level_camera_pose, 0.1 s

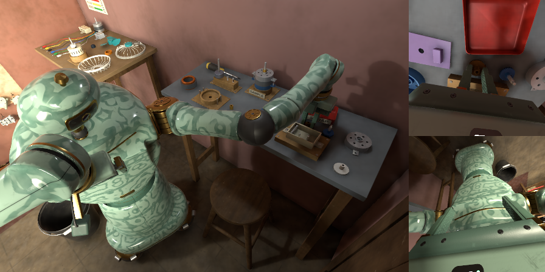R -280 408 266, -26 86 45, -87 0 -49, 110. L 316 586 579, 0 100 0, 75 0 -67, 22. Base. Camera 610, -7 73 68, 100 10 0
R430602317474586545413500451110 L579647395500600500575500433022 B500500500

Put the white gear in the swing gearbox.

L579645395
